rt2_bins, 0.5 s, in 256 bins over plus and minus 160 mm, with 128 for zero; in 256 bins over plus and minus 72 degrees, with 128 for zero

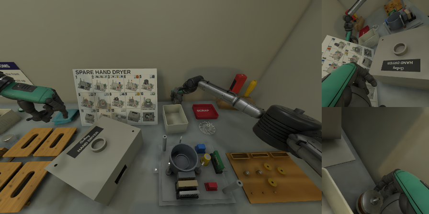R 689 -120 34, 0 0 -100, 87 50 0, 27, tips 15 17 124, 16 75 125, 6 44 66, -10 40 59, -21 39 53. L 421 366 194, -1 -1 -100, -27 96 0, 26, tips 15 -19 124, 15 -75 125, 7 -43 74, -10 -40 66, -21 -39 59. Base. Camera 145 -3 479, 75 -3 -66, -3 -100 0

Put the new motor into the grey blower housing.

0 101 128 200 128 128 128 222 128 128 128 128 128 128 128 129 125 127 129 127 128 129 127 128 128 128 128 128 128 187 128 128 128 128 128 128 128 128 128 128 128 128 128 128 128 128 128 128
